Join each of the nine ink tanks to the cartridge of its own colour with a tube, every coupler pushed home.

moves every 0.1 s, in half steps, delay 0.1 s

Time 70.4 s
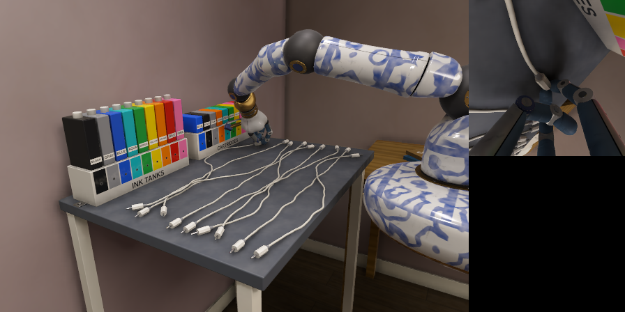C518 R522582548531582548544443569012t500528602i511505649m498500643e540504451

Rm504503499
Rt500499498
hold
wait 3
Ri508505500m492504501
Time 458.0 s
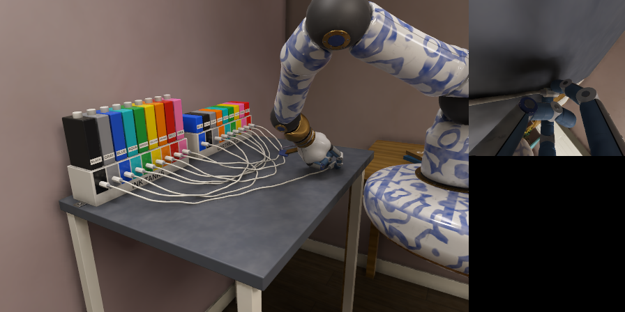C518 R566584481558569543555427541023t500530610i512507648m488507648e541490392

R482438508497478501500i489498496m511498496
R472440510497468501500i490501496m511500496
R463448515497462503500
R458458517497462503500i490500496
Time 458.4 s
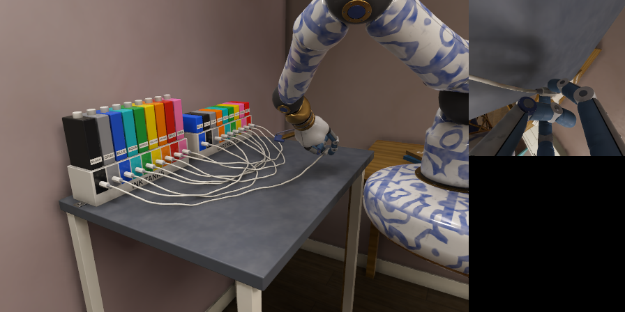C518 R561571484548570552548429552021t500530610i512504648m487504648e547480389

R453468520497462501500
R449476520499460502500
R449480520499460502500
R450484523497462501500
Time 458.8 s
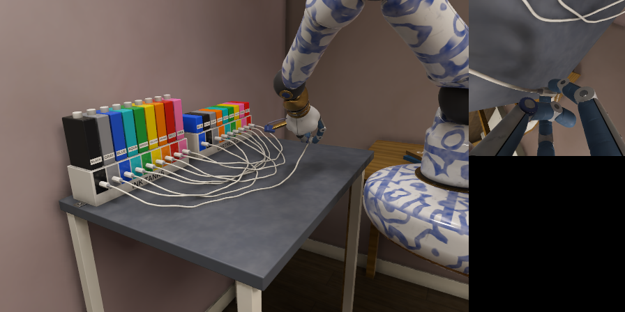C518 R549564489528572563530431566021t500530610i512504648m487504648e555471388

R447488524497462501500
R447490524497462503500
R445492523495460502500
R445494523496460500500
